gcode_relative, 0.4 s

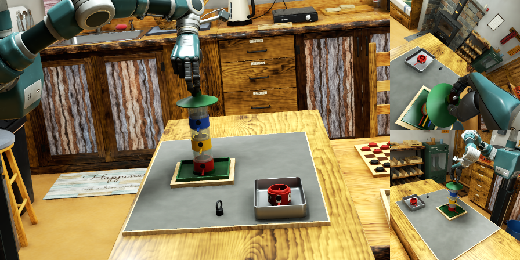R 581 -18 270, 0 0 -100, -2 -100 0, 24, tips 13 27 124, 23 67 125, 5 66 124, -9 41 57, -22 41 52. Base. Camera 790 -1611 644, -13 95 -30, 99 11 -10

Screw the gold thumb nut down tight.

G91 G1 X0.0 Y-0.1 Z0.3 A0.4 B0.2 C12.9 S29.4
M100 (thumb) -1.8 -9.3 1.2
M100 (index) 0.1 6.8 1.5
M100 (middle) -0.1 5.6 1.3
